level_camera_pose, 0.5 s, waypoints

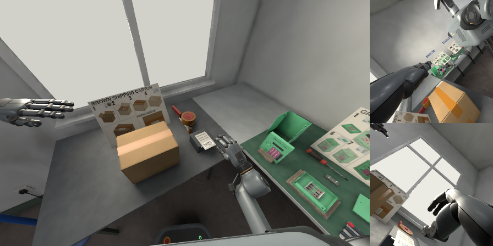R 165 508 349, -40 46 79, -21 -89 41, 36, tips 17 21 124, 26 73 125, 6 73 125, -13 40 67. L -432 301 266, 43 90 7, -89 44 -13, 28, tips 58 -103 74, 33 -142 97, 6 -153 101, -22 -144 97. Base. Head -5 46. Camera 677, 0 72 70, 100 0 0
R541627337460546579479411541036t500500500i500500500m500500500r500500500 L392575316543590507411544487028t500500500i500500500m500500500r500500500 B500500500 E500500

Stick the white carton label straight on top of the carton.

R540647344461547579479412542036m500499500 L392575316543590507411544486028m500501501
